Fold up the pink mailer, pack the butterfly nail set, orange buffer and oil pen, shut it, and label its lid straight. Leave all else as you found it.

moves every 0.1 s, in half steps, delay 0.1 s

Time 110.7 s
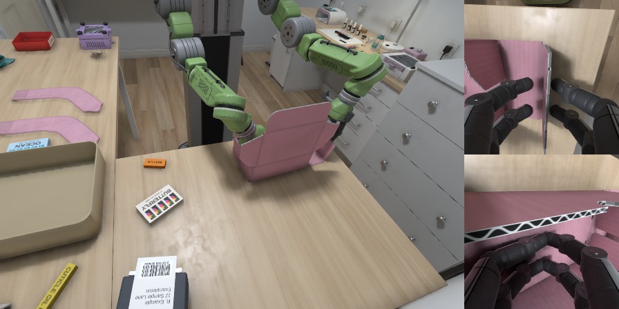C546 R539638384557581510573443538000t518501642i518510647m482506647r482496646e467583445 L586630403475596490589527536019t519518647i518482646m482482646r482518647e563569476

hold
Rt500513493i500468481m500469481r500530482
Rt500509496i500473486m500475486r500525487
Rt500504498i500479490m500481490r500519491
Rt500503499i500481491m500482491r500515492
Rt500504498i500479490m500480490r500516491 L500500500
Rt500505498i500478489m500479489r500517490
Rt500506498i500477489m500478489r500519490
Rt500507498i500476488m500476488r500520489
Rt500508497i500474487m500475487r500521488
Rt500508496i500473486m500474486r500522487 Lt500495500i500505500m500504500r500494500
Rt500509495i500472485m500473485r500523486 L500498500
Rt500510495i500471484m500472484r500524485 Lt500495500m500505500r500494500
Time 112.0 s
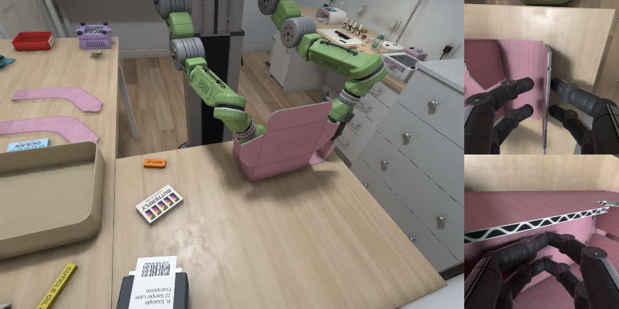C546 R540639384557581510573444538000t518501643i518510648m482507647r482497646e467583445 L586630403475596490589527536015t519515647i518484647m482483646r482516647e563569476

Rr500526485 Lt500495500i500505500m500505500r500494499
Rt500505498i500477489m500478489r500520490 Lt500495500i500505500m500505500r500494500
Rt500501500i500483493m500485493r500514494 Lt500494500i500505500m500505500r500494500
Rt500498501i500487495m500489495r500508496 Lt500494500i500505500m500505500r500495500
Rt500499501i500486494m500487494r500509495 Lt500497499i500505500m500505500r500495499
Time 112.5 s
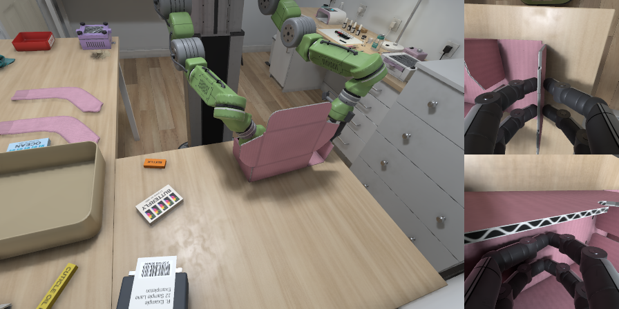C546 R540638384557581510573444538000t518501643i518511648m482508647r482497646e467583445 L586630403475596490589527536001t519508647i518491647m482490647r482508647e563569476

Rt500501500i500484493m500485493r500510494 Li500502499m500502499r500497499
Ri500483492m500484493r500512494 Lt500490494i500514492m500514493r500485492
Rt500502500i500482492m500483492r500513494 Lt500481490i500526485m500525486r500473485
Rt500503499i500480491m500481491r500514493 Lt500476486i500532479m500531480r500467478
Rt500504499i500479490m500480490r500516492
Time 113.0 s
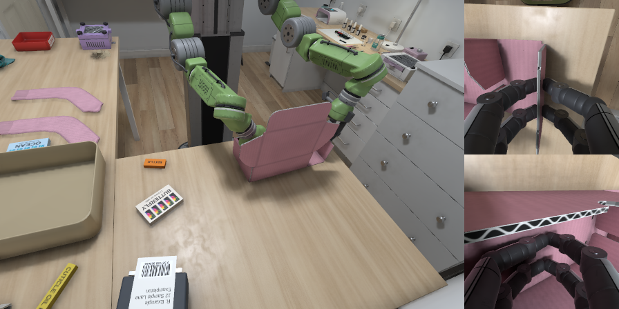C546 R540639384557581511573443538000t518501642i518510648m482508647r482497646e467583445 L586630403475596490589527536000t519506646i518493646m482492646r482506646e563569476

Rt500505498i500478489m500479489r500517491 Lm500531480r500469479
Rt500506498i500477488m500478489r500518490
Lr500469480
Rt500501500i500483492m500484493r500514494 L497498499
Rt500498502i500488495m500489496r500510497 L495492499502500499500
Ri500487495m500488495r500508497 L489484497503500493500
Rt500500501i500486494m500486494r500509495 L482476494506500487500
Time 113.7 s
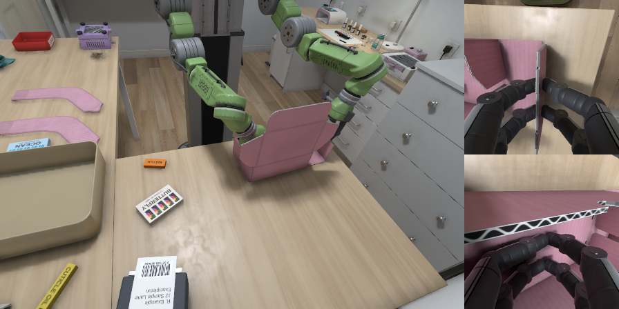C546 R540638384557581510573443538000t518501643i518511648m482508648r482497646e467583445 L585629403476597491590526536000t519505646i518493646m482492646r482505646e563568476

Ri500484493m500485493r500510494 L476470491507500481500
Rt500501500i500483492m500483492r500512494 L468466486509500476500
Rt500502499i500481491m500482491r500513493 L463466485509500476500
Rt500503499i500480491m500481491r500514493 L459468483510500475500
Rt500504499i500479490m500480490r500516492 L460474484510500478500
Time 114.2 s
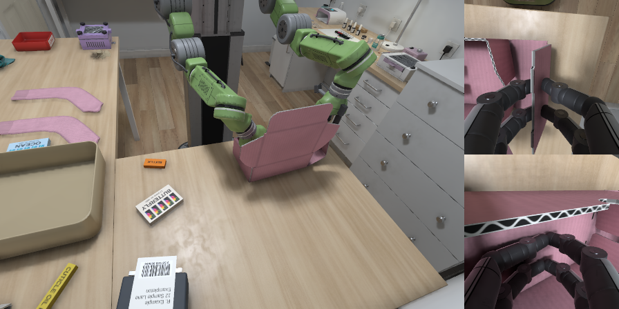C546 R540639384557581510573443538000t518501642i518511648m482508647r482497646e467583445 L580622400495600498593506537000t519505646i518492646m482492646r482505646e558566474

Rt500503499i500480490m500481490r500517492 L466482486507500481500t500479488i500532479
Rt500499501i500487494m500488494r500510496 L475490490503500489500
Rt500498502i500487495m500488495r500508497 L485496495
Rt500499501i500486494m500486494r500509496
Rt500500501i500484493m500485494r500510495
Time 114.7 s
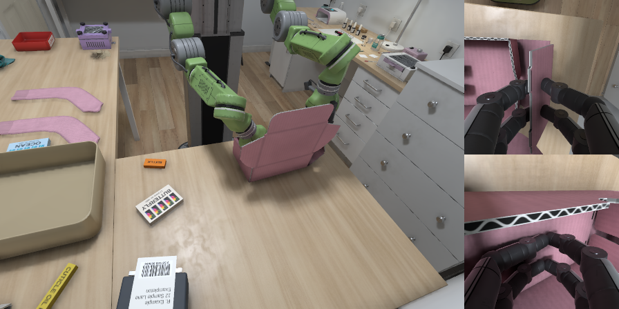C546 R540639384558581510573443538000t518501643i518511648m482508648r482497646e467583445 L574618398508600502593492537000t519505646i518492646m482492646r482505646e553564472

Rt500501500i500483492m500483492r500512494 Li500533478m500533478
Rt500502500i500481492m500482492r500513494 L497504499t500489495i500518491m500518491r500483492
Rt500503500i500480491m500481491r500514493 L500506500499500505500t500499500i500501500m500501500r500499500
Rt500504499i500479490m500480490r500515492 L507508503496500512500t500501500i500499500m500499500r500501500
Rt500500501i500484493m500485493r500512495 L519510507494500520500t500502500i500499499m500499499r500502500
Rt500498502i500487495m500488495r500509497e499500503 L525512510491500527500t500502500i500499499m500499499r500502500e524514513
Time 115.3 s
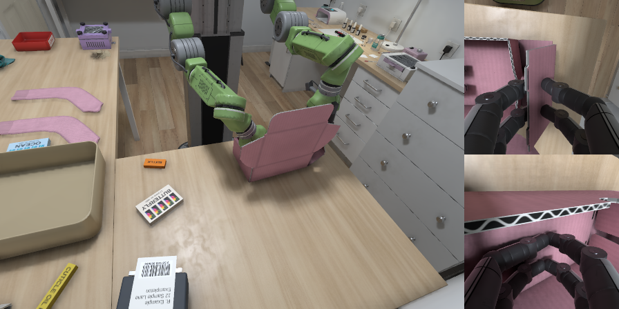C546 R540639384557581511573443538000t518502643i518511648m482508648r482498646e467583445 L575619398503600501593497537001t519507646i518489648m482489648r482507646e554564472

L528516511488500531500t500502500i500499499m500499499r500502500
Rt500499501i500486494m500487494r500508496 L525516510486500532500t500509500i500492500m500492500r500510500
Ri500484493m500485494r500509495 L522516510486500532500t500515500i500488500m500489500r500517500
Rt500501500i500483492m500484492r500511494 L519516505486500534500t500512500i500491500m500491500r500513500
Ri500481492m500482492r500512494 L522518494486500534500t500506500r500506500
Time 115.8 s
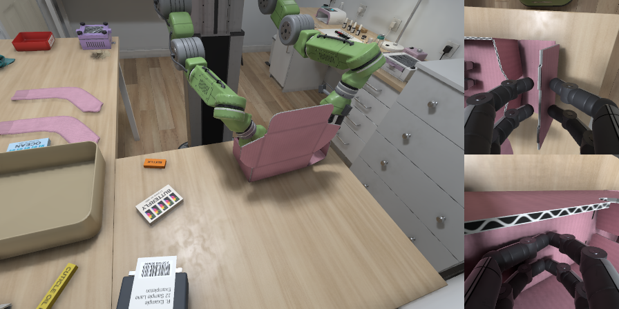C546 R540639384557581510573443538000t518502643i518511648m482509648r482498646e467583445 L581623401476597491590526536022t519519646i518481647m482481647r482519647e561567475

Rt500502500i500480491m500481491r500513493 L521522492486498534500r500501500
Rr500515493 L517526497488498531500
Rt500498502i500487495m500488495r500509497 L508522502490500522500
Ri500487494
Rt500498501r500507496 L498504501
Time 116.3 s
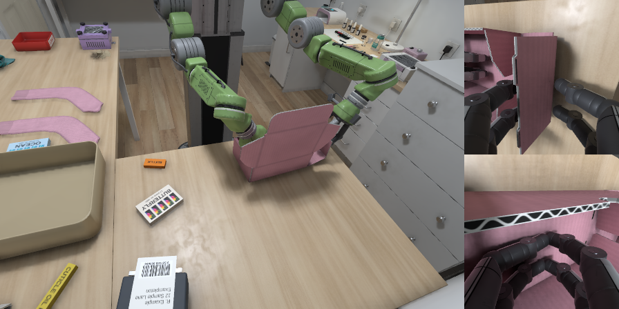C546 R540639384557581510573443538000t518502643i518511649m482509648r482498646e467583445 L584628399452586481580551532028t519522646i518478647m482478647r482522647e569567473

Rt500499501i500485493m500486494r500508495
Rt500500501i500484493m500484493r500510495
Rt500501500i500483492m500483492r500511494 Lt500499500i500490501m500489501r500499500
Rt500499501i500486494m500487494r500510496 Li500486502m500486502
Rt500498502i500487495m500488495r500509497 Li500486502m500486502
Li500486501m500486501
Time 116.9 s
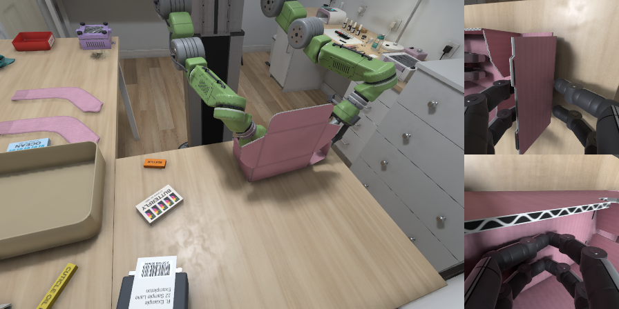C546 R540639384557581511573443538000t518502642i518511648m482508648r482498646e467583445 L584628399452586481580551532034t519522646i518471648m482470648r482522647e569568474

Rt500499501i500486494m500487494r500508496 Li500486500m500486500
Ri500485493m500485493r500509495 Li500486500m500486500
Rt500501500i500483492m500484492r500510494 Li500486499m500486499
Rt500500501m500484493r500512495 Li500487499m500487499
Rt500498502i500487495m500488495r500509497 Li500489499m500489499
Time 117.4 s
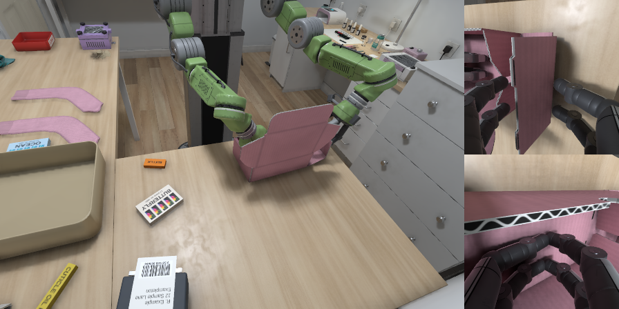C546 R540639384557581510573443538000t518502642i518511648m482508648r482498646e467583445 L584628399452586481580551532055t519521646i518450649m482450649r482521646e569568474

Li500492499m500492499
Rt500499501i500486494m500487494r500508496 Li500494499m500494499
Ri500485493m500485493r500509495 Li500495500m500495500
Rt500501500i500483492m500484492r500510494 Li500496500m500496500
Rt500500501i500484493m500485493r500512495 L503512501497500507500i500496500m500496500
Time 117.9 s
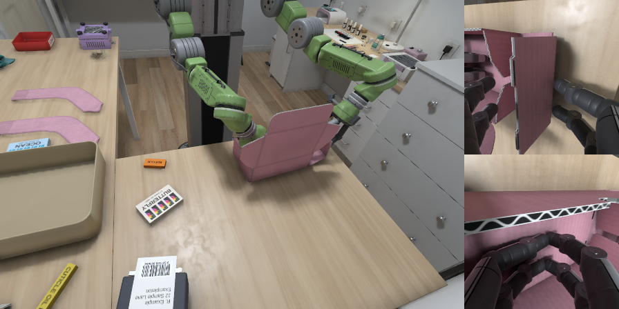C546 R540639384558581510573443538000t518502642i518511648m482508648r482498646e467583445 L584628399452586481580551532069t519521646i518436648m482436647r482521646e569568474

Rt500498502i500487495m500488495r500509497 L507534503493500516500i500495499m500495499
L505542501490500525500
Ri500486494m500487494r500508496 L496528498488500531500i500496499m500496499
Rt500499501i500485493m500485493r500509495 L491508496488500531500i500496500m500496500
Rt500500501i500483492m500484492r500510494 L486494497489500528500i500497500m500497500
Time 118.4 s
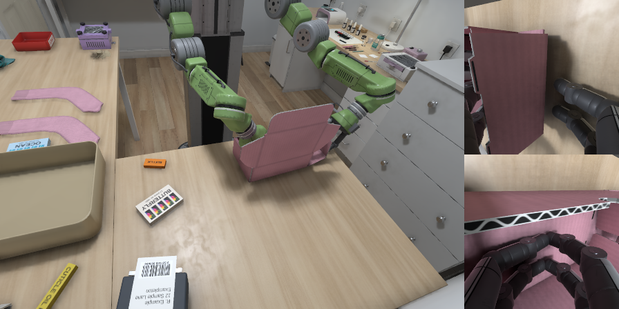C546 R540639384557581510573443538000t518502643i518511648m482509648r482498646e467583445 L584635399437574476569567528074t519521646i518431647m482430647r482521647e574569472

Ri500484493m500485493r500511495 L486480497487500529500i500497499m500497499
Rt500498502i500487495m500488495r500509497 L487468498487500529500i500496499m500495499
Ri500487494 L488462496490500525500i500496499
Rr500507496 L485464495493500519500
Rt500499501i500485494m500486494r500508496 L484468493t499499500i500498500r500499500
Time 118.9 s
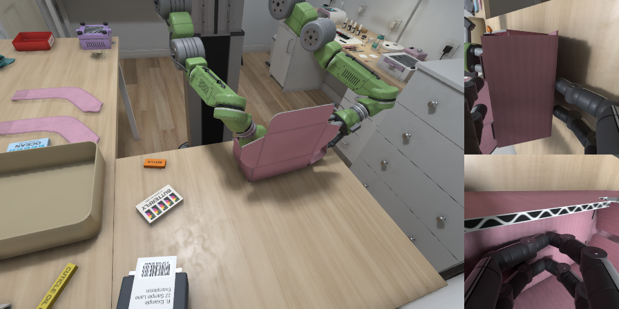C546 R540639384557581510573443538000t518502643i518511648m482509648r482498646e467583445 L580628397422555469551584520081t519522647i518424646m482423645r482522647e579567470

Rt500500501i500484493m500484493r500510495 L480474494t499497500r500498500
Rt500501500i500482492m500483492r500511494 L476474491t499496499r500496499
Rt500498502i500487495m500487495r500509497 L473476491502500499500t500494499r500495499
L473482491t500494498
L473488491500500500500t501494498r500496499
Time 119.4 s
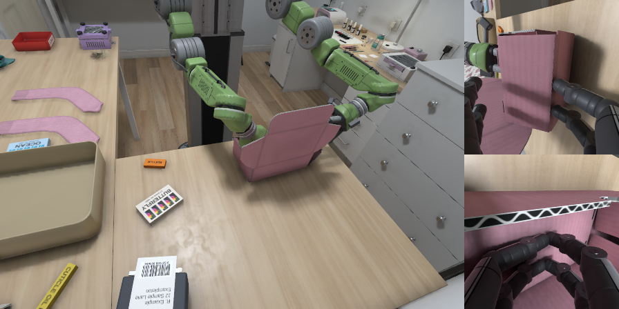C546 R540639384557581510573443538000t518502643i518511648m482509648r482498646e467583445 L575621395421553469549585520080t518519647i518423646m482423646r482520646e576566471

Rt500499501i500485494m500486494r500508496 L476496491t501496497r500499499
Ri500484493m500485493r500509495 L482506494501500497500t502500498r500502500
Rt501500500i500483492m500483492r500510494 L482512494503500493500t501504499r500505500
Rt500498501i500486494m500487494r500509496 L477510493504500491500t501508502r500507502
L477506493504500491500t499510504r500508502
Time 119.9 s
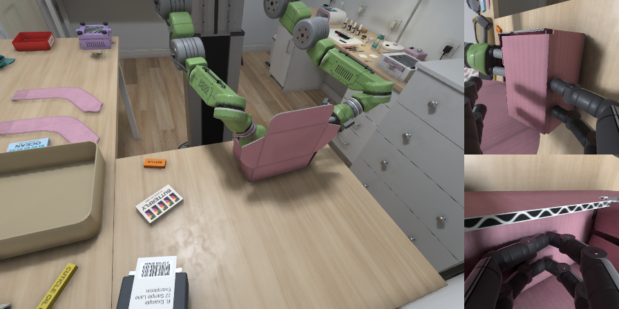C546 R540639384557581510573443538000t518502642i518511648m482508648r482498646e467583445 L570622393423556470552583521080t520519644i518423646m482423646r482521646e573567471

Rt500498502 Lt498508504
L495500499t497504504r500501501
Lt497496502r500494500
Rr500507497 Lt498489499r500489498
Rr500509496 Lt500484495r500487497
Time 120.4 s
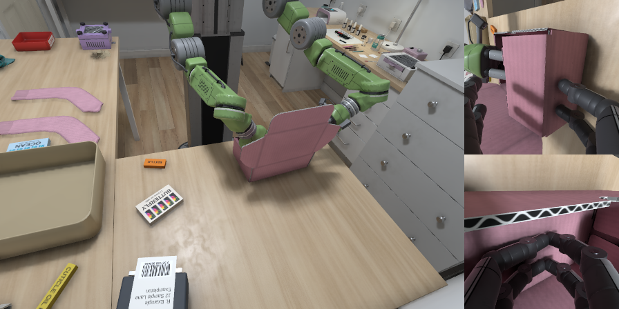C546 R540639384558581510573443538000t518502642i518511648m482509648r482498646e467583445 L568623393425559470555581522087t517526650i518423646m482423646r482525648e571568472

Rr500507497 Lt502488496r500488497
Lt504495496r500491497
Lt505501497i500500499m500500499r500495497
Rt500499501i500486494m500486494r500508496 Lt504507497i500507502m500507502r500500498
Rt500500501i500484493m500485493r500509495 Lt501509500i500514505m500514505r500504499
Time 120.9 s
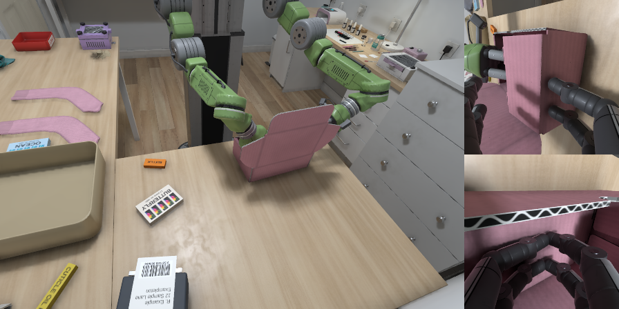C546 R540639384558581510573443538000t518502643i518511648m482509648r482498646e467583445 L568623393425559470555581522076t521515644i518424645m482423645r482517645e571568472

Rm500484493r500510495 Lt498505503i500514505m500514505r500508501
Rt500498502i500487495m500487495r500509497 Li500514504m500514504r500510503
Lt498499502i500514503m500514503
Lt498499501i500514503m500514503r500503502
Rt500499501i500486494m500486494r500508496 Lt497498501i500515502m500515502r500497500
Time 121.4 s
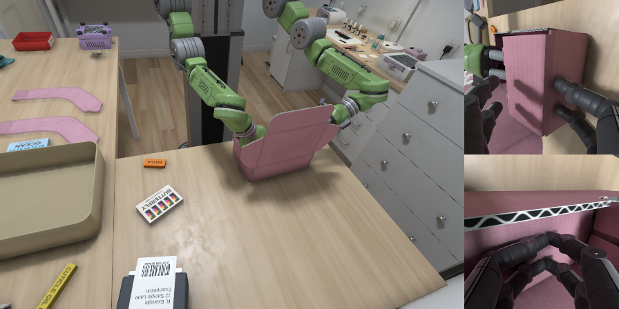C546 R540639384558581510573443538000t518502643i518511649m482509648r482498646e467583445 L568623393425559470555581522062t519522646i518444652m482444652r482527647e571568472

Ri500484493m500485493r500509495 Lt497497500i500512501m500513501r500495499
Rt500500501i500483492m500483492r500510494 Lt498497500i500509500r500495499
Rt500498501i500486494m500487494r500509496 Li500506499m500507499
Lt502498499i500505499m500505499
Lt504500499i500505499m500505499
Rt500498502 L497500499501500495500t505501498i500505499m500505499
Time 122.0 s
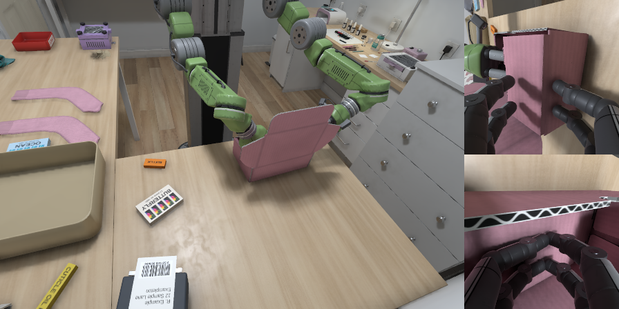C546 R540639384558581511573443538000t518502642i518511648m482509648r482498646e467583445 L568623393425559470555581522044t517520647i518460652m482461652r482522647e571568472

L497504499506500482500t504502498i500505499m500505499
L497506499511500472500t502503499i500505499m500505499r500499500
L495504499514500468500t499501501i500504499m500504499r500498500
L492502498514500468500t497500501i500504498m500504498
L492502498514500468500t497499501i500504498
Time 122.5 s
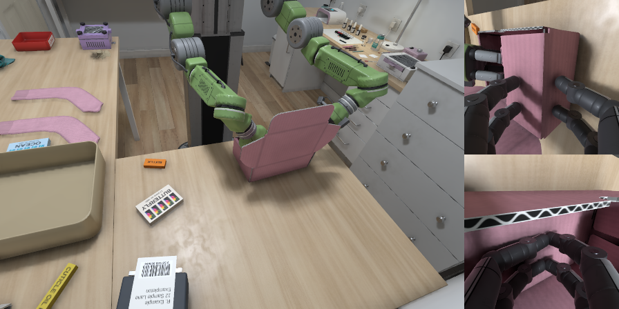C546 R540639384558581510573443538000t518502642i518511648m482509648r482498646e467583445 L568624392435572474567570527040t522523645i518467651m482467651r482521647e567567473

L492502498511500468500i500504498m500503498
L492502498511498468500i500505498m500504498
L492502498508498467500i500506498m500504498
L492502498504496465500i500506498m500506498
L491504501500494462500t500499501i500507498m500505498r500500499
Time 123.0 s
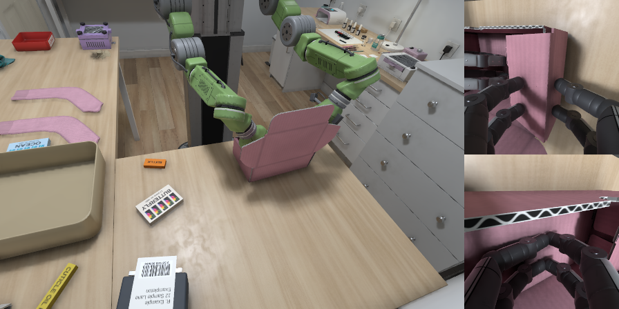C546 R540639384558581510573443538000t518502642i518511648m482509648r482498646e467583445 L567625392459589482583545533033t519522646i518472648m482472648r482521647e561567474

L492500502496494463500i500507498m500503499
L492500502492494463500t499498501i500506498
L492500502487494463500i500504498m500499500
L493502504483494464500
L493502504476496465500t501499498i500496501r500500501
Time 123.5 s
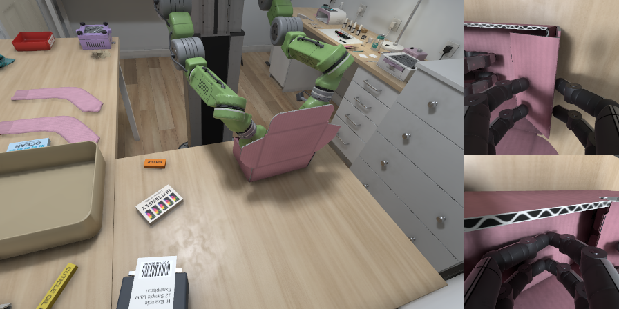C546 R540639384558581510573443538000t518502642i518511648m482509648r482498646e467583445 L566625392491597476591518536028t518522648i518478646m482476646r482521646e552571482

L494502506473498467500t501499497i500495502
L495500508471498471500t501500496
L495500508468498475500i500497502
L495500508466498479500t500501500i500500501
L495500508465500481500t500500502i500504500
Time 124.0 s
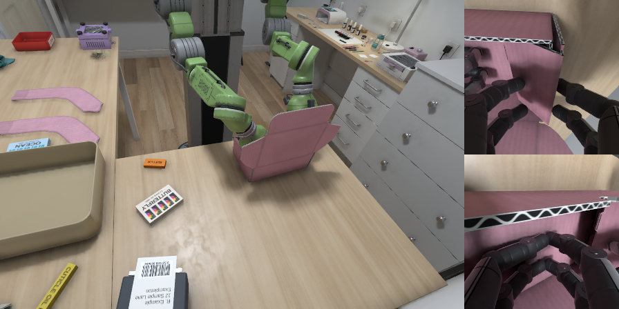C546 R540639384558581510573443538000t518502642i518511648m482509648r482498646e468583445 L565625393517587454593502537033t519521644i518472647m482476646r482522647e547577498

L498498508465500484500t499500503i500508499
L498500508468500486500i500511497
L498500508472500489500i500511497
L499502505480502491500i500510497
Lt500499500i500508497
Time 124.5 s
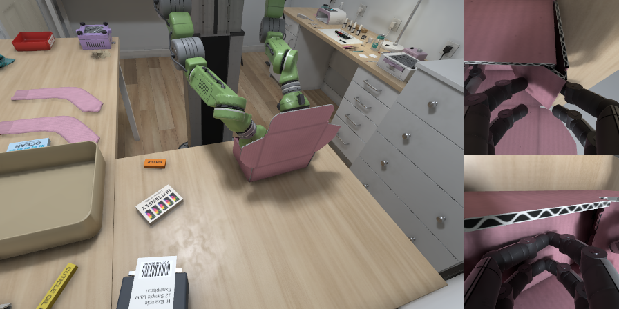C546 R540639384558581510573443538000t518502642i518511648m482509648r482498646e468583445 L565623394527568432593500537029t518522647i518477647m482475646r482522647e546581513

L501504502496500498500i500505497
Lt501498499i500502498
Li500499499
Lt501497498i500496501
Li500494502r500489497
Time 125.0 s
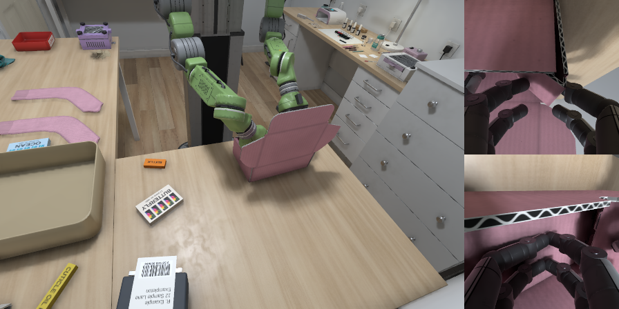C546 R540639384558581510573443538000t518502642i518511648m482509648r482498646e468583445 L565623394528564429593500537027t519521647i518478645m482475646r482522647e546581515

Li500496502r500487496
Lt499500500i500498502r500487495
Lt499501502i500501502r500488495
Lt498502502i500504501r500488494
Lt498503503i500507500r500489495
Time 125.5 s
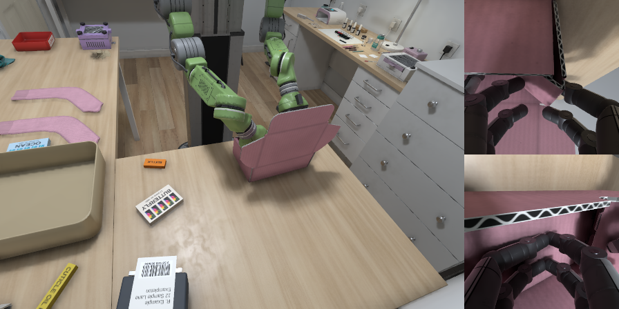C546 R540639384558581510573443538000t518502642i518511648m482509648r482498646e468583445 L565623394528564429593500537032t518521646i518472648m482475646r482507642e546581515

Lt500501501i500509498r500491496
L501500502t501499499i500508497
Li500505497
Li500503498
Li500502497
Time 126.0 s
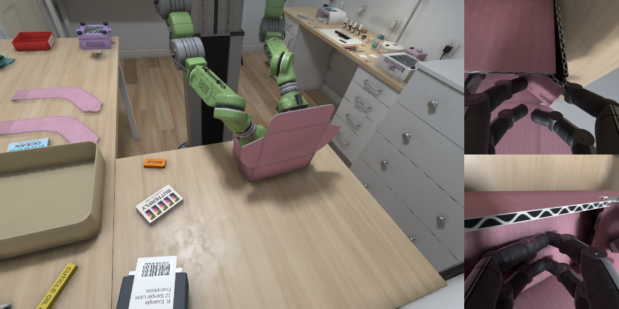C546 R540639384558581510573443538000t518502642i518511648m482509648r482498646e468583445 L564623394528564429593500537030t518522647i518476647m482475646r482495637e546581515

Li500502498
hold
L500502500i500502500
L502506499i500503501
L502512499i500503502
L502516499i500504502
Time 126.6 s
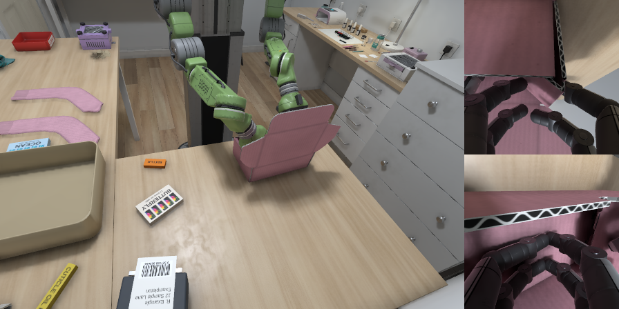C546 R540639384558581510573443538000t518502642i518511648m482509648r482498646e468583445 L565624394528564429593500537030t518521647i518476646m482475646r482495636e546581515

L502518499
L500516500i500502501
L501512502i500500499
Rr500507496 Li500498498
Rt500499501i500485494m500486494r500508496 Li500494498r500501501
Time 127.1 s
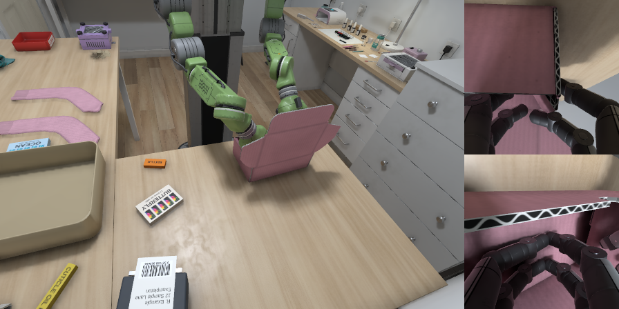C546 R540639384558581510573443538000t518502643i518511648m482509648r482498646e468583445 L565626393529563428593500537028t518521647i518477647m482475646r482494635e546582515

Ri500485493m500485493 Lr500502502
Ri500487494m500487494r500509496 Li500496499r500503503
Rt500498502 Lt500487499i500506502r500504503
Lt500485498i500508501r500505504
Rr500507497 Lt500485497r500506504
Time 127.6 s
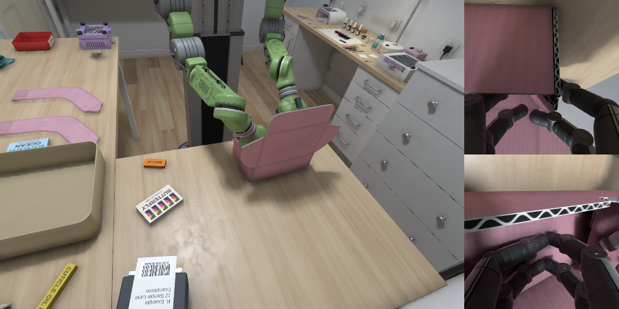C546 R540639384558581510573443538000t518502642i518511648m482509648r482498646e468583445 L565626393529563428593500537027t518516647i518473647m482475646r482494636e546582515

Rt500499501i500485494m500486494r500508496 Lt500482493r500507504
Rt500500501i500484493m500485493r500509495 Lt500481493r500508505
Rt500501500i500483492m500483492r500511494 Lr500510505
Rt500498502i500487495m500487495r500509497 Lr500511506
hold
L496510500
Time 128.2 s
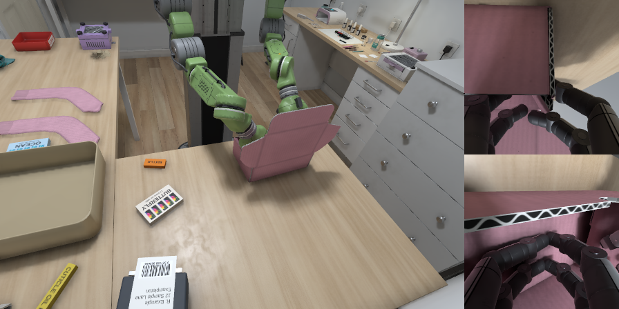C546 R540639384558581510573443538000t518502643i518511648m482509648r482498646e468583445 L565626394529564429593499537020t518511647i518475648m482475646r482492635e546582515

Rt501499501i500485494m500486494r500508496
Ri500484493m500485493r500509495
Rt500501500i500483492m500483492r500510494
Rt500498501i500487494m500487494r500509496
L496512500
L496516500
L496522500
Rr500507497 L496526500
Rt501499502i500486494m500486494r500508496 L496530500r500503502
Rt501500501i500485493m500485493r500510495 L496534500r500506504
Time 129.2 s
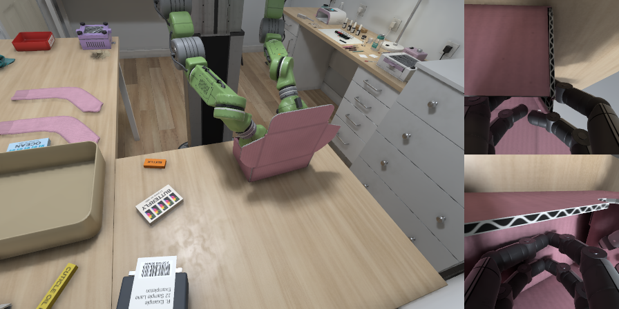C546 R540639384558581510573443538000t518501642i518511648m482508648r482497646e468583445 L566626394529563428593499537020t518511647i518475648m482475646r482492634e546582515

Rt501501500i500483492m500484492r500511494 L496536500r500508505
Rt500502500i500482492m500483492r500512494 L494536501r500510506
Rt500503500i500481491m500481491r500514493 Lr500511507
Rt500498502i500487495m500488495r500510497
hold
Rt501498501r500508496 L494536501505500501500
Rt501499501i500485493m500486493r500509495 L492536502509500495500
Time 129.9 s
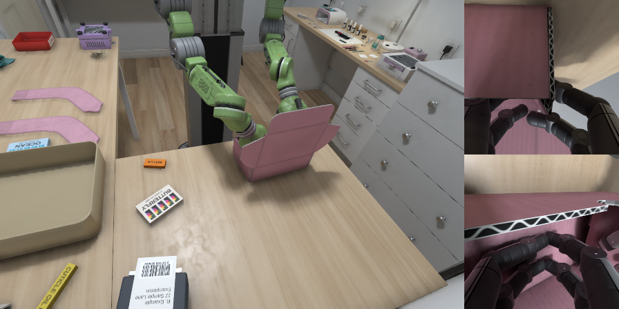C546 R540639384558581510573443538000t518502643i518511649m482509648r482498647e467583445 L566627393530563428593499537019t518511647i518476647m482475646r482491632e546582515

Rt501500500i500484492m500484492r500510494 L491536501511500487500
Rt500500501i500485493m500485493r500511495 L490536499510500482500
Rt500498502i500487495m500488495r500510497 L488536500510500482500
L490534499512500486500
Rt501499501i500486494m500487494r500508496 L493534500511500491500
